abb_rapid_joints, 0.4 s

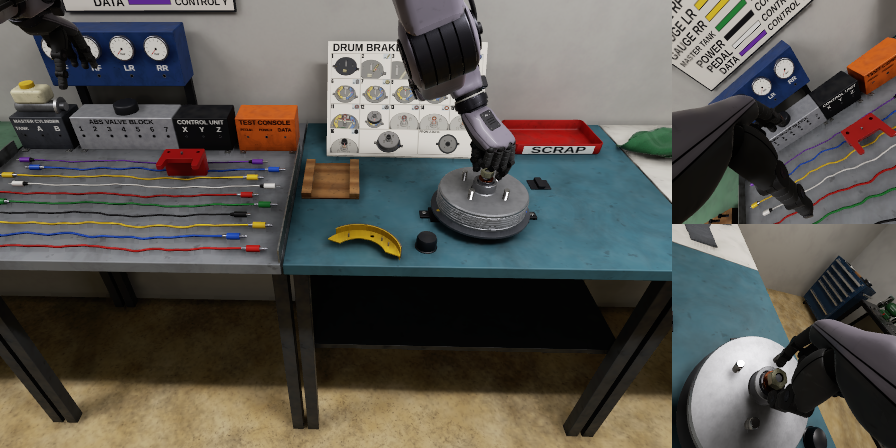R joints -9 22 73 -3 -90 137, 228 -533 124, 2 0 -100, -74 -68 -1, 20, tips 15 22 124, 23 70 126, 5 43 74, -11 40 65, -27 38 59. L joints -28 20 129 9 -63 14, 335 328 300, 0 0 -100, -100 0 0, 96, tips 15 12 123, 26 -105 124, 5 -106 125, -16 -106 122, -40 -102 103. Torso joints 786. Base. Camera -588 -223 635, 78 1 -63, 1 -100 -1
T_ROB_R: MoveAbsJ [-9.0,21.9,73.1,-3.1,-90.5,136.7], vmax, fine, tool0;
T_ROB_R: g_MoveTo 19.8;
T_ROB_R: Set_thumb [14.9,21.9,124.3];
T_ROB_R: Set_index [22.6,70.4,125.9];
T_ROB_R: Set_middle [5.0,43.2,73.8];
T_ROB_R: Set_ring [-11.3,39.9,65.4];
T_ROB_R: Set_little [-27.1,37.6,58.9];
T_ROB_L: MoveAbsJ [-28.2,19.6,128.7,9.1,-62.5,13.7], vmax, fine, tool0;
T_ROB_L: g_MoveTo 96.0;
T_ROB_L: Set_thumb [15.0,12.0,123.1];
T_ROB_L: Set_index [25.9,-105.4,124.4];
T_ROB_L: Set_middle [5.0,-106.2,125.3];
T_ROB_L: Set_ring [-16.1,-106.3,121.7];
T_ROB_L: Set_little [-39.7,-102.0,103.2];
Set_torso [785.8];
Set_base [0.0,0.0,0.0];

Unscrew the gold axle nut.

T_ROB_R: MoveAbsJ [1.4,25.7,61.7,17.8,-101.2,163.4], vmax, fine, tool0;
T_ROB_R: g_MoveTo 19.7;
T_ROB_R: Set_thumb [15.2,21.3,124.3];
T_ROB_R: Set_index [22.0,70.5,125.8];
T_ROB_R: Set_middle [5.0,43.2,74.1];
T_ROB_R: Set_ring [-11.3,40.0,66.0];
T_ROB_R: Set_little [-27.3,37.6,58.9];
T_ROB_L: MoveAbsJ [-28.4,20.0,128.8,9.2,-62.4,14.0], vmax, fine, tool0;
Set_base [0.1,0.1,0.0];
